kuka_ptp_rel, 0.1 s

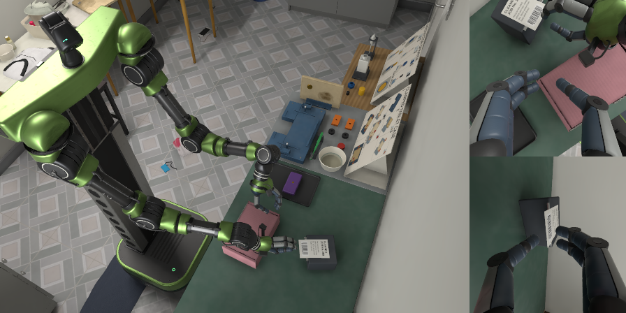R joints -14 25 60 7 -54 -14, 769 -5 889, 85 42 -31, 28 14 95, 26, tips 0 -22 146, 12 21 147, -12 21 147. L joints -2 21 88 44 -106 52, 645 94 955, 46 -24 -86, -65 -75 -14, 26, tips 0 22 145, 12 -21 147, -12 -21 147. Torso joints 676. Base. Camera 921 -590 2323, -31 51 -81, 90 43 -7

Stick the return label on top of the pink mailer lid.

R: PTP_REL {A1 -0.03, A2 1.32, A3 -2.48, A4 0.09, A5 1.14, A6 -0.14}
R: GRIP(21.2)
L: PTP_REL {A1 0.01, A2 0.02, A3 -0.05, A4 0.00, A5 0.01, A6 -0.02}
L: GRIP(25.7)
